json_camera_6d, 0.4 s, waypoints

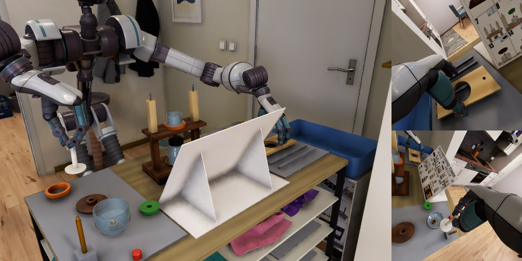R -296 18 733, 3 93 38, 100 0 -9, 2, tips 21 46 153, 31 71 155, 6 65 153. L 309 21 1289, 3 92 38, -61 -28 74, 106, tips 21 5 154, 34 -121 155, 9 -121 154. Base. Camera 588, -3 -93 -38
{"right": {"position": [-0.296, 0.018, 0.733], "rotation": [0.079, -0.380, 0.922, 0.996, 0.001, -0.085], "gripper": 0.002, "thumb": [0.021, 0.046, 0.153], "index": [0.031, 0.071, 0.155], "middle": [0.006, 0.065, 0.153]}, "left": {"position": [0.309, 0.021, 1.289], "rotation": [-0.791, 0.255, -0.555, -0.610, -0.284, 0.740], "gripper": 0.106, "thumb": [0.021, 0.005, 0.154], "index": [0.034, -0.121, 0.155], "middle": [0.009, -0.121, 0.154]}, "base": [0.000, 0.000, 0.000]}

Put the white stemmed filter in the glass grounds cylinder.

{"right": {"position": [-0.245, -0.108, 0.785], "rotation": [0.079, -0.385, 0.919, 0.996, -0.001, -0.086], "gripper": 0.000, "thumb": [0.024, 0.054, 0.151], "index": [0.030, 0.064, 0.152], "middle": [0.006, 0.065, 0.153]}, "left": {"position": [0.309, 0.021, 1.289], "rotation": [-0.791, 0.255, -0.555, -0.610, -0.284, 0.740], "gripper": 0.106, "thumb": [0.021, 0.005, 0.154], "index": [0.034, -0.121, 0.155], "middle": [0.009, -0.121, 0.154]}, "base": [0.000, 0.000, 0.000]}
